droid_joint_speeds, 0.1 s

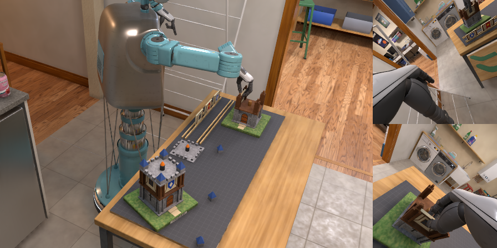R joints 99 43 -105 116 55 -99 123, 487 -249 169, 1 -1 -100, 65 -76 1, 3, tips 14 37 124, 24 55 125, 6 56 125. L joints -26 51 61 141 85 -91 -3, 288 392 234, 0 0 -100, -92 39 0, 64, tips 15 8 124, 15 -100 126, 6 -43 74. Torso joints 336. Base. Camera -339 -1626 1059, 30 76 -57, 94 -32 7

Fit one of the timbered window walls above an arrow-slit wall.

[0.00, 0.00, 0.00, 0.00, 0.00, 0.00, 0.00, 1.00, -0.006, -0.057, 0.017, 0.006, 0.033, 0.014, 0.003, 0.020, 0.014, 0.00, 0.00, 0.00, 0.00, 0.00, 0.00, 0.00, 0.33, 0.000, 0.000, 0.000, 0.000, 0.000, 0.000, 0.000, 0.000, 0.000, 0.000, 0.000, 0.000, 0.00]
